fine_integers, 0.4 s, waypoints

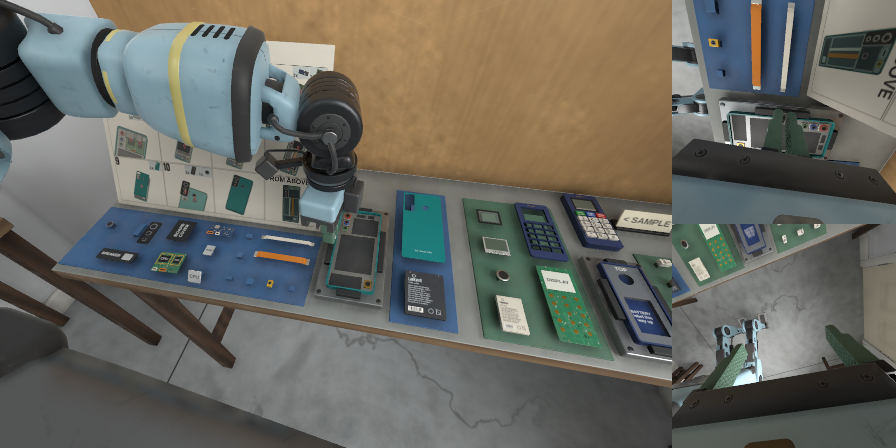R 286 -409 285, 0 0 -100, 0 -100 0, 110. L 491 110 44, -1 1 -100, 100 -3 -1, 6. Base. Head 16 50. Camera 216 21 411, 62 18 -77, 28 -96 0
28610,-40860,28533,31406,-2,-12,11000,49133,10969,4371,-22435,-21815,-73,645,0,0,0,2786,8724

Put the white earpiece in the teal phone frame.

28624,-40830,28578,31415,-9,9,11000,56680,7256,3771,-20969,-23292,26,737,-3,-3,0,2784,8722
